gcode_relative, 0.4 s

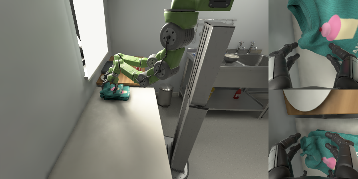R 634 -183 104, 40 11 -91, -88 -24 -41, 67, tips 18 -42 147, 18 41 147, -18 44 147, -18 -44 147. L 575 -33 105, 41 11 -90, -87 -24 -43, 85, tips 19 50 146, 18 -50 146, -18 -49 146, -18 49 146. Base. Camera 97 839 711, 23 -82 -53, -96 -27 1

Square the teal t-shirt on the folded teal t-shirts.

T1 G91 G1 X1.3 Y0.6 Z1.9 A0.0 B0.8 C0.0 S68.4
T2 G91 G1 X1.8 Y0.5 Z2.2 A0.0 B0.0 C0.0 S82.3
